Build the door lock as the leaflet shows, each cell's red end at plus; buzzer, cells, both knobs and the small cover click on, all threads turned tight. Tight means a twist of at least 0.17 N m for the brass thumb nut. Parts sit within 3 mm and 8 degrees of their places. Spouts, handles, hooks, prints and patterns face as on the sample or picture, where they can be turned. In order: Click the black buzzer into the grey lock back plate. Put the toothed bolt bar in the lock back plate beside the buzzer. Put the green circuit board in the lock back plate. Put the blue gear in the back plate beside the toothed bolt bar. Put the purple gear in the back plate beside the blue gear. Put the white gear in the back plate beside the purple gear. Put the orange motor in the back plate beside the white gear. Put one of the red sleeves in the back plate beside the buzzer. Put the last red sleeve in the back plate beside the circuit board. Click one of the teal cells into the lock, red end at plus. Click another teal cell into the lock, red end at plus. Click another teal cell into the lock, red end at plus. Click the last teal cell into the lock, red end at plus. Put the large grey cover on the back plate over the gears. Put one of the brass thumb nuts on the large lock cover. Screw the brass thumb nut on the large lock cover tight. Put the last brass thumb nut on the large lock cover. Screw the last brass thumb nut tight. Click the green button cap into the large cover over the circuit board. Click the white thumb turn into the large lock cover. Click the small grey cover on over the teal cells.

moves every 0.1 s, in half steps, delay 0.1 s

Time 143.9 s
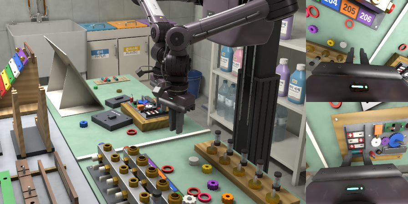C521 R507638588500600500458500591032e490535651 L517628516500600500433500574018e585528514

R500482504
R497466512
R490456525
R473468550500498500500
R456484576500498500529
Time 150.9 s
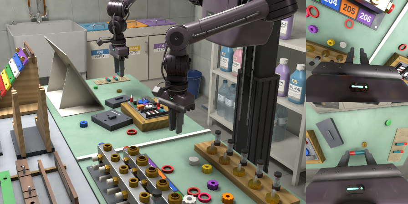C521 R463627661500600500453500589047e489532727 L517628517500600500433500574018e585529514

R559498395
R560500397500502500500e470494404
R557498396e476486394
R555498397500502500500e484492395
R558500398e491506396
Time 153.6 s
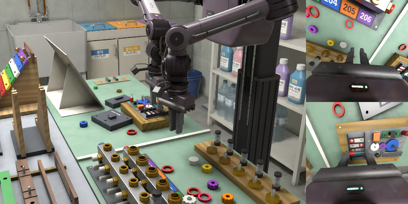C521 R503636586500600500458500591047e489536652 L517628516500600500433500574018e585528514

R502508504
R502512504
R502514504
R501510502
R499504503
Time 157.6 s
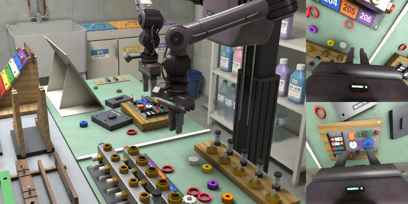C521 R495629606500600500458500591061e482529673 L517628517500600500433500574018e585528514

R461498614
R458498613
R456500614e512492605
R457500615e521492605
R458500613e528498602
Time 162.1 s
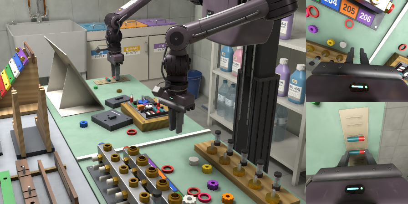C521 R451649717500600500457500590047e506539748 L517628517500600500433500574018e585528514

R502498499
hold
hold
hold
R502490499
R504480498
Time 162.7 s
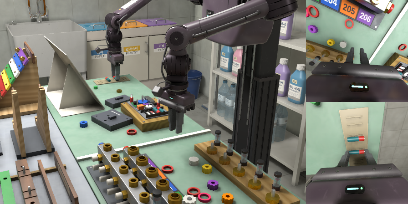C521 R451649717500600500457500590047e506539748 L517628517500600500433500574018e585528514

R507460488
R514442469
R526432437
R535430410502502499500
R538440394
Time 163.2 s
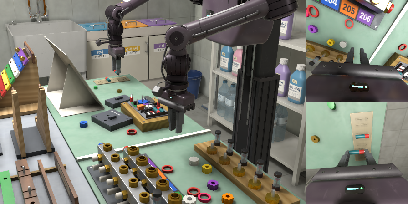C521 R454637710500600499457500590047e509538750 L517628517500600500433500574018e585528514

R542454387e459480464
R544474386e450482455
R545490388e446486446
R545500388e443490436
R543500389e444494427
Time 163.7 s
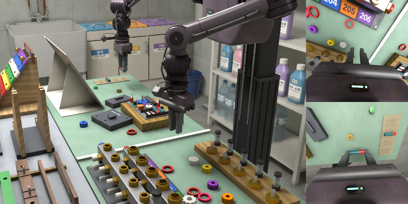C521 R465627679500600500458500591047e498533740 L517628517500600500433500574018e585527514

R543498389e446494417
R543498389
R543498389
R544498386e460498393
R543500389e471482381
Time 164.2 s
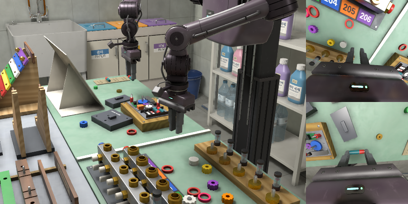C521 R476627648500600501457500591047e484532717 L517628517500600500433500574018e585528514

R541498390e480484383
R543498389e490492385
R543498389e502486377
R542498392e512492379
R541498390e520502387
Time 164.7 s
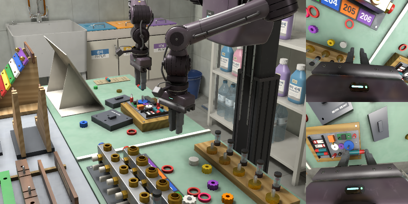C521 R488627617500600501458499591047e480529684 L517628516500600500433500574018e585528514

R542500392e527516392
R540500397e535514397
R534506418e534514418
R524516442
R512532470
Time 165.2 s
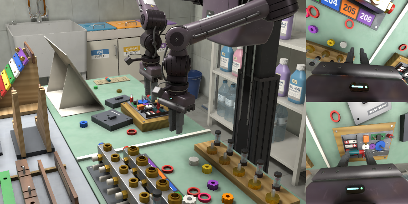C521 R498628588500600501458499591047e488531656 L517628516500600500433500574018e585528514

R504542494
R501530502
R502512504
R502502504
hold
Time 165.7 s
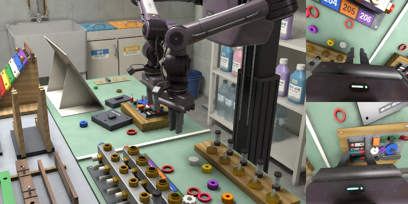C521 R500636584500600500458500591047e490536651 L517628517500600500433500574018e585528514

hold
hold
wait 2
R502498504
R501500506
hold
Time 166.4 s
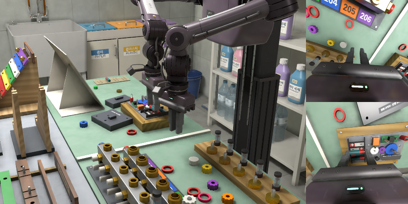C521 R500636584500600500458500591047e490536651 L517628516500600500433500574018e585528514

hold
hold
R501500502
R501502502
R501508502
R501512502
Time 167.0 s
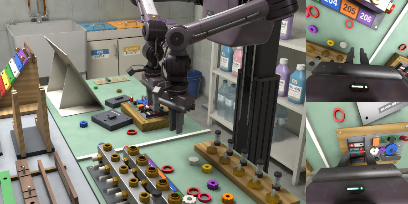C521 R500636584500600500458500591047e490536651 L517628516500600500433500574018e585528514

R502512504
R502508504
R501504502
hold
hold
hold
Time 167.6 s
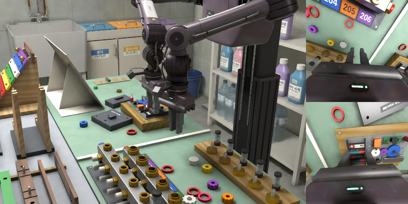C521 R500639584500600500457500591047e490538651 L517628516500600500433500574018e585528514

hold
R501500502500500500510
R501500502500500500504
R502496504
R502490504
R501488502500500500490
R501492502500500500481
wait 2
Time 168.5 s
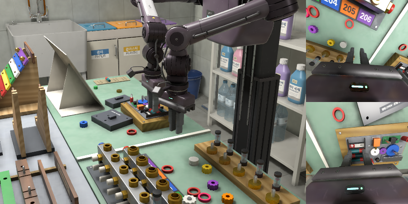C521 R500638584500600500457500590032e490537651 L517628516500600500433500574018e585528514

R502502504
R502506504
R502508504
R501510502
R501510502
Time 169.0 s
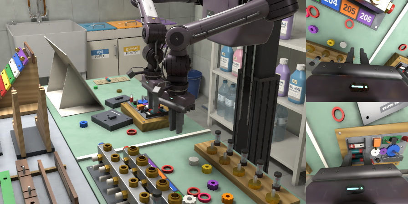C521 R500638584500600500457500590032e490538651 L517628516500600500433500574018e585528514

hold
hold
R501506502
R501500502
R501492502
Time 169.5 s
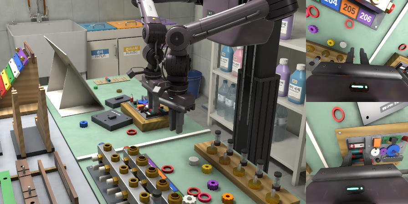C521 R500638584500600500457500590032e490538651 L517628517500600500433500574018e585528514

R500482504
R500462509498504501500
R497450517498510501529
R485460543500526500500e483476535
R471476569500546500500e475472556
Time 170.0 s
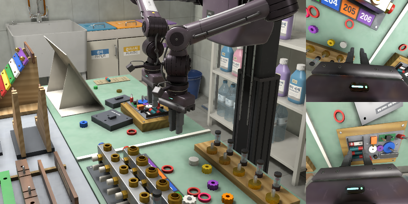C521 R499631585500600500461500592032e489534654 L517628516500600500433500574018e585528514

R459490592500562500500e468484582
R454496608500572500500e468500597
R453498611500576500500
R453500611500578500500
R453500611502578499500
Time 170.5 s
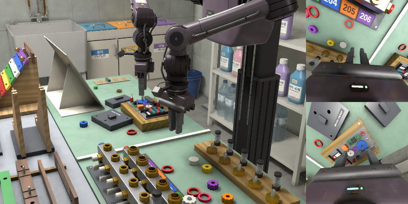C521 R488628610499600500519500598061e480531678 L517628517500600500433500574018e585528514

R454500613502576499500e502488598
R453500611500576500500e510484597
R453498611500576500500e517496602
R453498611500576500500e524508597
R453498611500576500500e530510592
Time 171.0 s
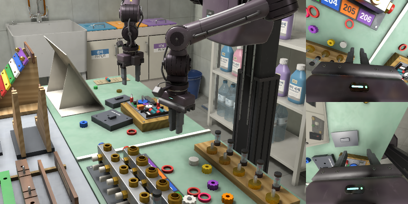C521 R475628640500600500580500560061e482530708 L517628516500600500433500574018e585528514

R453500611500576500500e535508583
R453500611502576499500e537508573
R453498611502576499500e539510568
R452498609500576500500e539510559
R453502611501576502500e536508549
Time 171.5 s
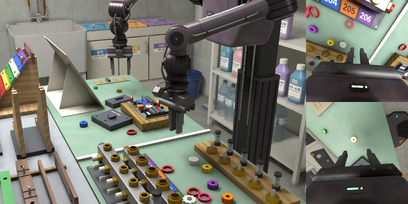C521 R461628671500600500600500490061e492533732 L517628517500600500433500574018e585528514

R453508611501576502500
R452522609500576500500
R453540606500576500500
R459554597500568500500
R467560580500556500500
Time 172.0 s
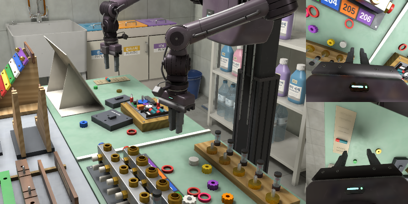C521 R447634701500600500567500426061e501536743 L517628517500600500433500574018e585528514

R478548552503534501500
R491528522501516502500
R500512504
hold
hold
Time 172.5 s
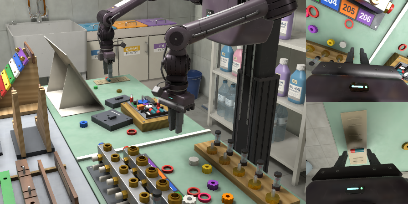C521 R442645713500600499542499409061e501540743 L517628517500600500433500574018e585528514

hold
hold
hold
R503498496
R502498495
R503498496
